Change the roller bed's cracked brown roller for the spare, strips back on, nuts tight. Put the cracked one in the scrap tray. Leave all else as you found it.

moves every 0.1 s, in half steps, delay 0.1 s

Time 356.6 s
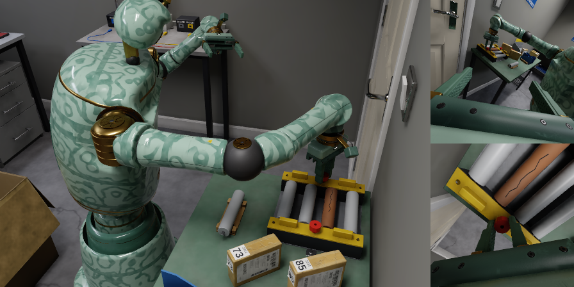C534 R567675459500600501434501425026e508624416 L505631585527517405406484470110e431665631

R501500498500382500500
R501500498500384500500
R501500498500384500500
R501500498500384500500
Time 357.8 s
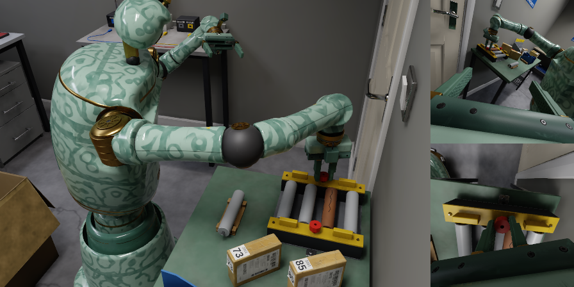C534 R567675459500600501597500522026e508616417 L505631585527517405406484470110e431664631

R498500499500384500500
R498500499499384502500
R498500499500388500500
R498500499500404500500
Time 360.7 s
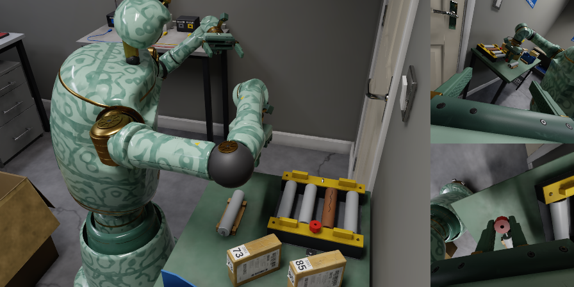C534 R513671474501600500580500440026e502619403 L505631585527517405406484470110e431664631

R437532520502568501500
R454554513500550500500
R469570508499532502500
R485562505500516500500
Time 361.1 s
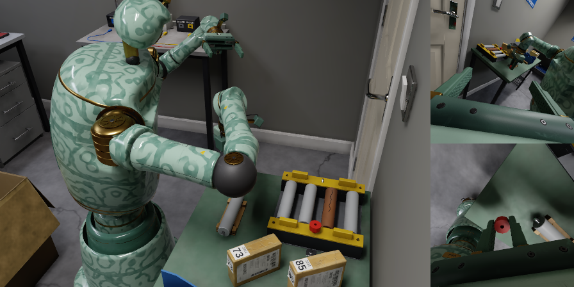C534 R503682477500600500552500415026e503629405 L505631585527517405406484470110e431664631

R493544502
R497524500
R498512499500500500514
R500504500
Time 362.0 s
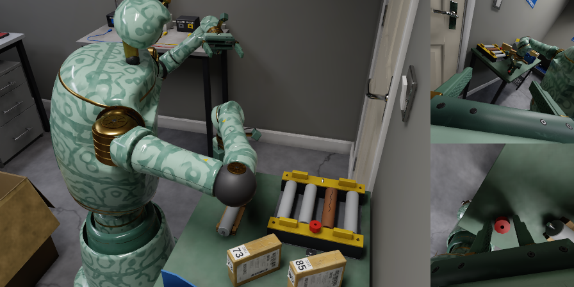C534 R502688477500600500550500413040e503633405 L505631585527517405406484470110e431664631

R501468498
R504452493500506500500
R509444487500512500497
R521452470500526500500
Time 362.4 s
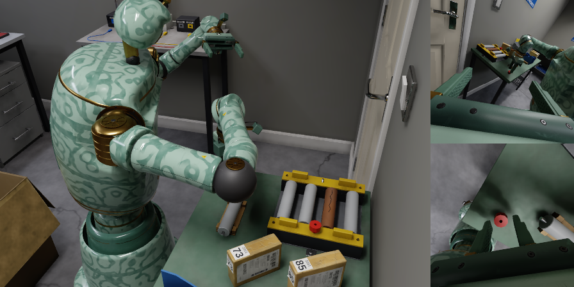C534 R503680476500600500546500411039e503628404 L505631585527517405406484470110e431664631

R534466455500542500500
R547480435500558500500
R557486423500568500500
R563490414500576500500
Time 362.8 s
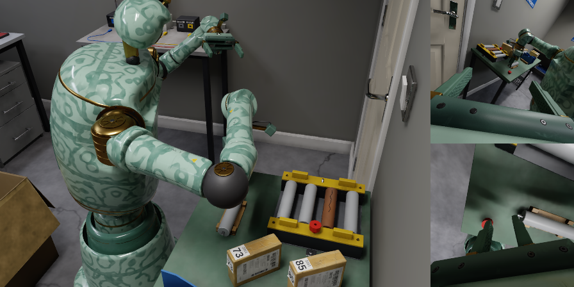C534 R513674464500600500510500400037e496626394 L505631585527517405406484470110e431664631

R564492412500580500500
R565492411500580500500
R566492409497582500500
R565490411497580500500
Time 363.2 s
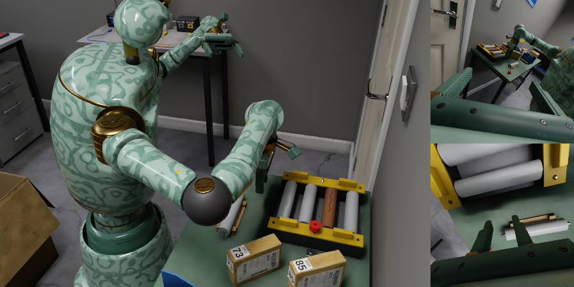C534 R527673445499600501453501412037e488626385 L505631585527517405406484470110e431664631

R565490414498580499500
R565490414498580499500
R565492411498580499500
R564492412498578499500
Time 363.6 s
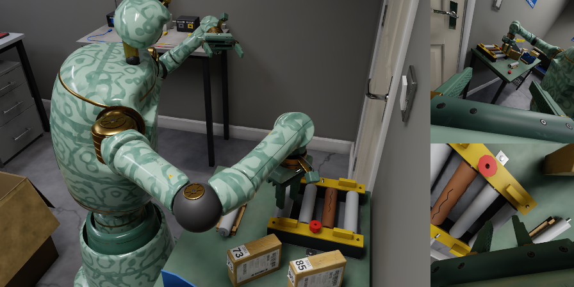C534 R542670425499600501409500459037e485626382 L505631585527517405406484470110e431664631

R561492418498572499500
R544492440498554499500
R529494461498536499500
R515498483498518499500
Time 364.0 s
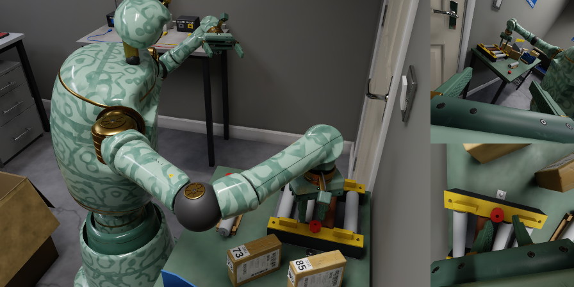C534 R550669413500600502400500493037e486626383 L505631585527517405406484470110e431664631

hold
R500500500
hold
R500500500
R502510501
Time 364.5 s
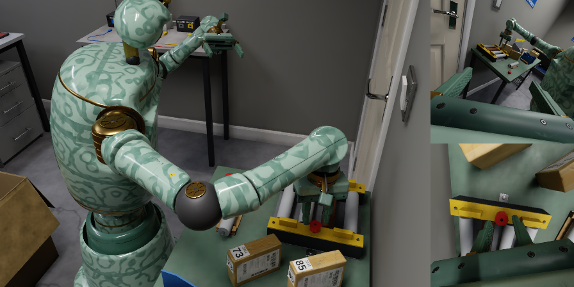C534 R551669413500600501400500494037e486626383 L505631585527517405406484470110e431664631

R500522503
R500528503
R499526502
R500520500
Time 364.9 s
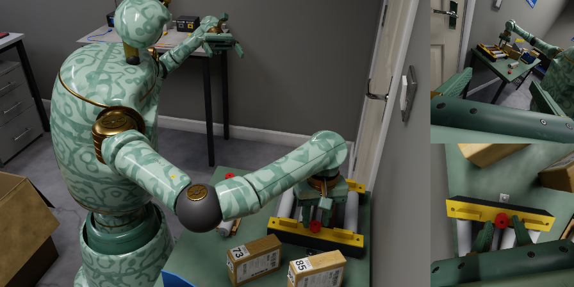C534 R551674414500600501400500494037e486629383 L505631585527517405406484470110e431664631

R500510500
hold
hold
R498498499500500500463
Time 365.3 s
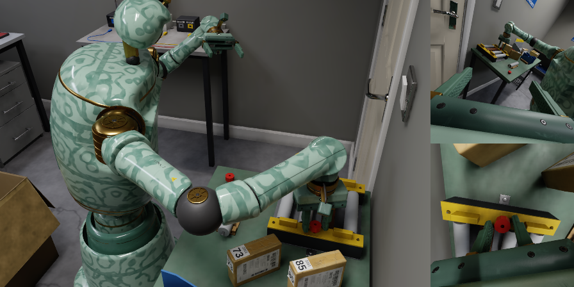C534 R551676414500600501400500494037e486629383 L505631585527517405406484470110e431664631

hold
hold
hold
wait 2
R500498500500474500500
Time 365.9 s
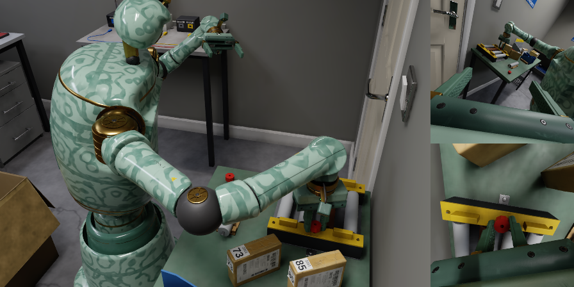C534 R551676414500600501400500492027e486629383 L505631585527517405406484470110e431664631

R501498498500444500500
R501498498500414500500
R501498498500394500500
R501498498500384500500
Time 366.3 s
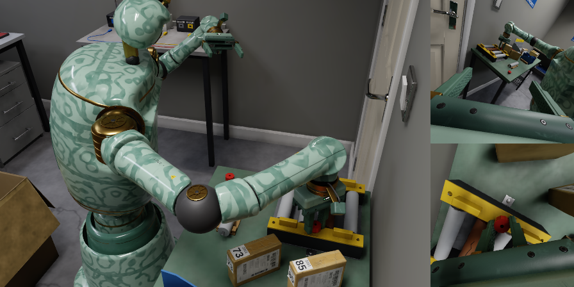C534 R551676414500600501419500442027e486627383 L505631585527517405406484470110e431664631

R501498498501382498500
R501498498500382500500
R503498500500380500500
R503498500501380498500
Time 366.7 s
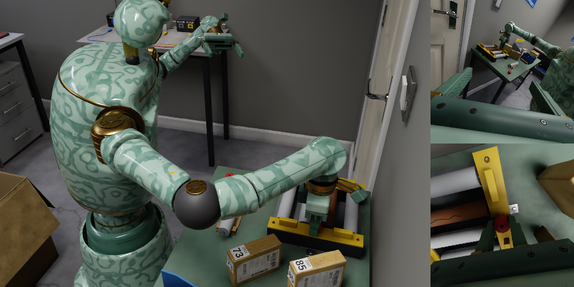C534 R551676413500600501489501401027e485624383 L505631585527517405406484470110e431664631

R503498500500380500500
R504498501500380500500
R503498503501382498500
R503498503501382498500
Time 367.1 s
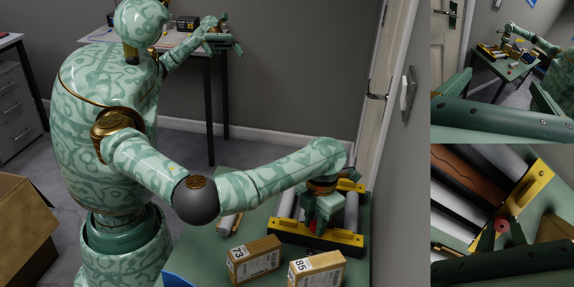C534 R551676413500600501568500426027e485622383 L505631584527517405406484470110e431664631

R503498503500382500500
R502498504502380501500
R502498504502380501500
R500498503502380501500
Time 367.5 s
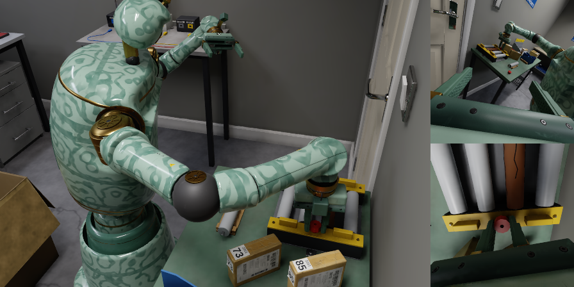C534 R551676413500600501600500502027e485619383 L505631584527517405406484470110e431664631

R499498504502382501500
R499498504502382501500
R499498504500384500500
R497498503499400502500
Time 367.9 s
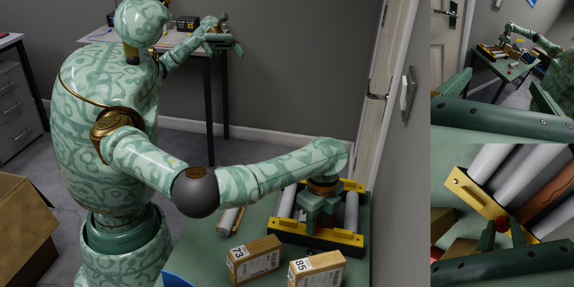C534 R551676413501600501565499576027e485617383 L505631585527517405406484470110e431664631

R497498503499426502510
R497498503499458502500
hold
hold
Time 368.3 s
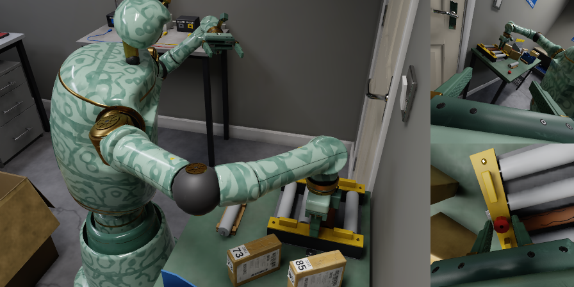C534 R551676414500600501535499594037e485616384 L505631585527517405406484470110e431664631

R498500499500504500500
R498498499500526500500
R497498500500554500500
R499500502500586500500
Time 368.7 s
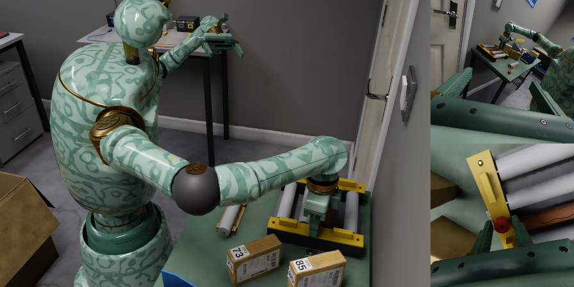C534 R551676413500600501552499585037e485617384 L505631585527517405406484470110e431664631

R500500500500608500500
R500498500500618500500
R498498499501620498500
R497500500501620498500
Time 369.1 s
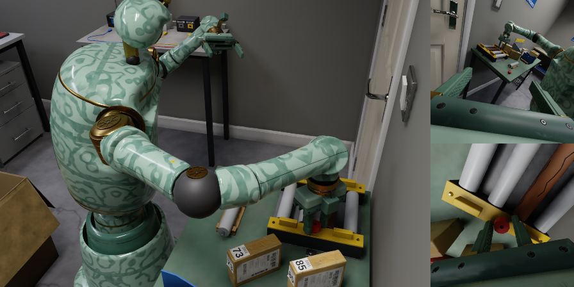C534 R551676413500600501598500522037e485619383 L505631585527517405406484470110e431664631

R497500500500622500500
R499500502500620500500
R500498500500620500500
R500498500500620500500
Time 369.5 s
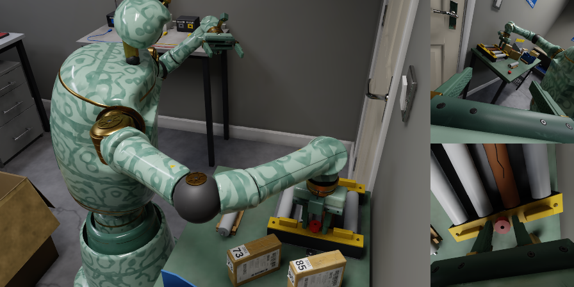C534 R551676413500600501579501439037e485622383 L505631585527517405406484470110e431664631

R500500500500622500500
R499500502500620500500
R500498500500620500500
R500498500500622500500
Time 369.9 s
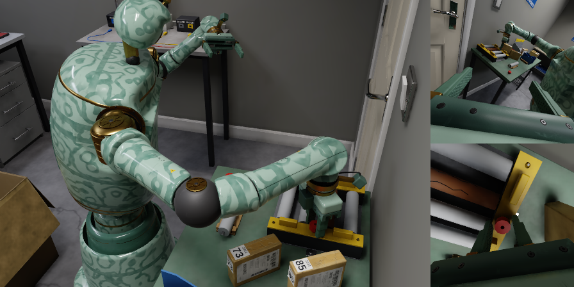C534 R551676413500600502504502400037e485624383 L505631585527517405406484470110e431664631

R499500502500620500500
R499500502499618502500
R500498500499620502500
R500500500500622500500
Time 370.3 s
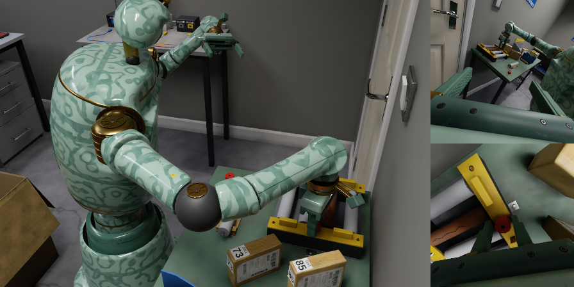C534 R551676413500600501427501432037e486627383 L505631585527517405406484470110e431664631

R498500499500622500500
R497500500500618500500
R499498502500618500500
R500498500500620500500
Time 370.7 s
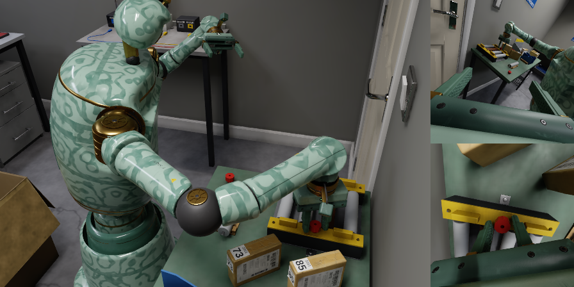C534 R551676414500600501401500512037e486631383 L505631585527517405406484470110e431664631

R498500499499622502500
R498500499499620502500
R499498502500616500500
R499500502500598500500
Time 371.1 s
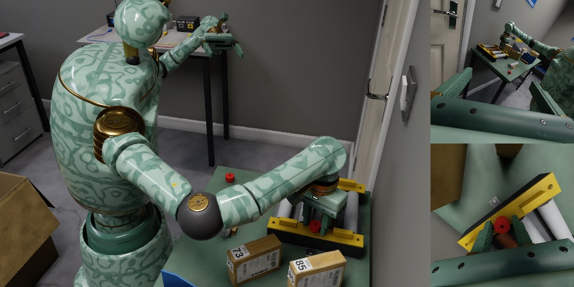C534 R551676413500600501445499583037e486634384 L505631585527517405406484470110e431664631

R499500502500574500463
R500498500500542500500
hold
hold
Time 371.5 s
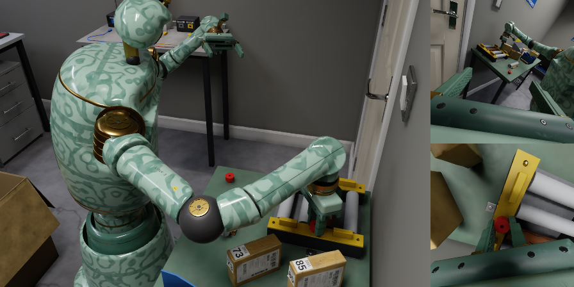C534 R551676413500600501477499597026e486636385 L505631584527517405406484470110e431664631

hold
hold
R499498502501472498500
R497498500501442498500
R497498500500412500500
